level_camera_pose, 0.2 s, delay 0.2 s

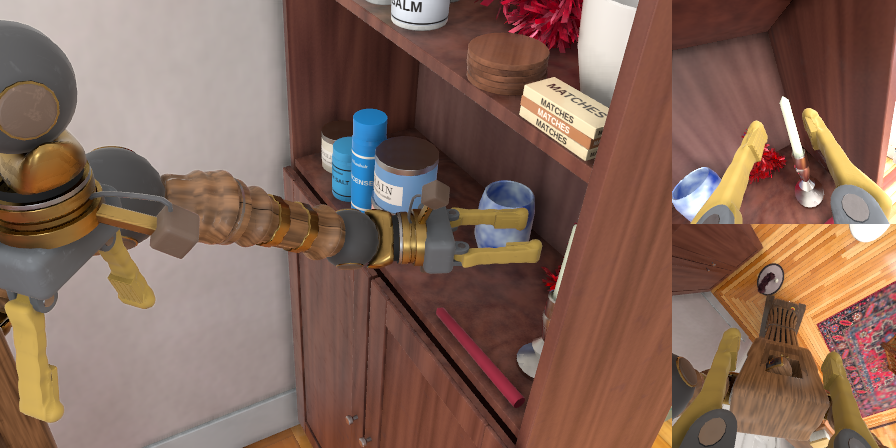R -183 383 342, 0 100 0, -35 0 -94, 100. L 223 522 640, 100 -1 3, 3 0 -100, 46. Camera 1697, 0 62 79, 100 0 0
R454596335500600500465500406100 L556631410600499503503500400046

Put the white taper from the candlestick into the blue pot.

L557631410
